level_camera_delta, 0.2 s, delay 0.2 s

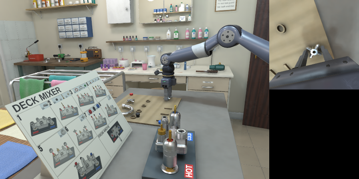R 181 388 1133, 0 100 0, 48 0 88, 48. Base. Camera 416, -1 28 96, 100 4 0

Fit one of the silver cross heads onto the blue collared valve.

R500502500500500500494 B500500500
